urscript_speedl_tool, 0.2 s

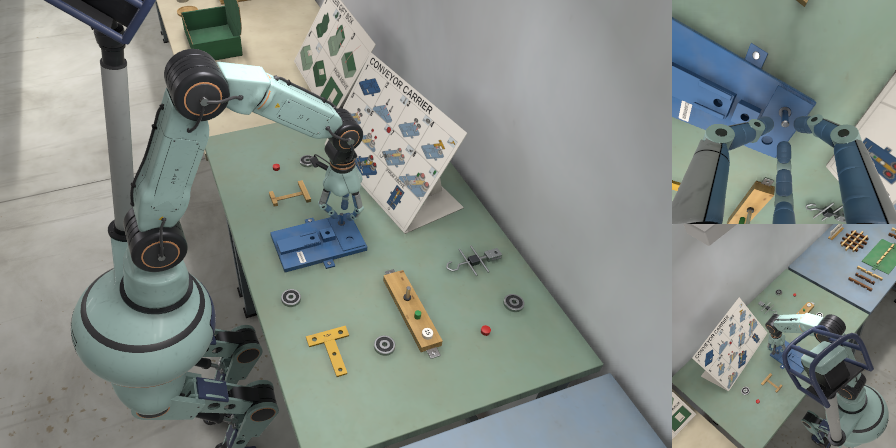R 18 1038 1053, 2 100 0, 94 -2 33, 28, tips 0 -22 146, 19 11 146, -19 11 146. Base. Camera 1105, 0 72 70, 100 0 0

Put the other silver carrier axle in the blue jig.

speedl(in_tool([-0.149, 0.036, -0.089, -0.54, -0.07, -0.01]), a=5)
rq_move(204)
set_thumb([0.000, 0.000, 0.000])
set_index([0.000, 0.000, 0.000])
set_middle([0.000, 0.000, 0.000])
set_base([0.000, 0.000, 0.00])
